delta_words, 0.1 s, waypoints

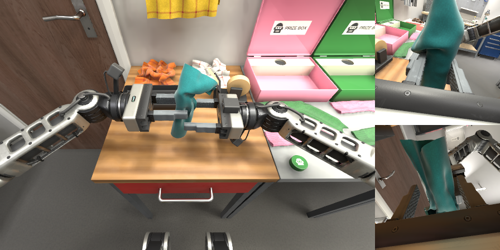R 5 310 276, -100 0 4, -4 -1 -100, 66. L -12 277 269, 100 1 0, 0 0 -100, 38. Base. Head 0 52. Camera 1248, 0 79 62, 100 0 0

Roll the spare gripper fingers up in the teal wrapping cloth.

R left 12 up 2 near 10 tipaway 1 ccw 3 L away 1 tipaway 0 close 9 B500500500 E500502
